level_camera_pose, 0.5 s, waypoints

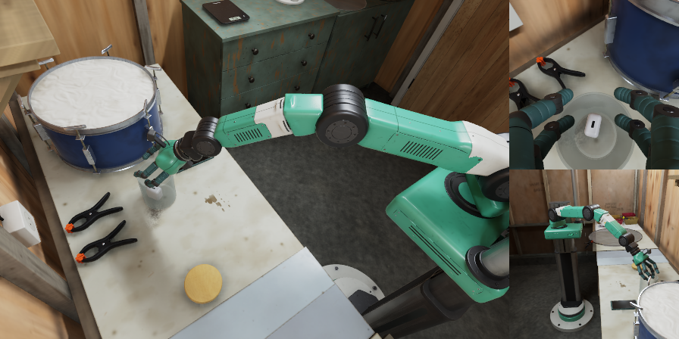R -222 699 525, -70 70 10, 14 0 99, 47, tips 18 -32 147, 18 32 147, -18 33 147, -18 -33 146. Camera 842, 9 78 62, 99 -12 0
R444675381430570510514500599047t500500500i500500500m500500500r500500500

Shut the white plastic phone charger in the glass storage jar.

R454663367428570506508500600116t500465500i500534500m500533500r500467500
